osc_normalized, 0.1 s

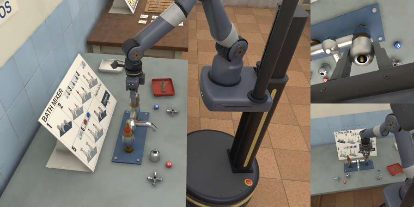R 494 209 974, 0 0 -100, -11 -99 0, 42. Base. Camera 430 1111 1732, -2 -75 -66, -100 1 2

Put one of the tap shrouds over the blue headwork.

[0.001, 0.003, -0.007, 0.000, 0.000, 0.000, 0.42, 0.000, 0.000, 0.000]
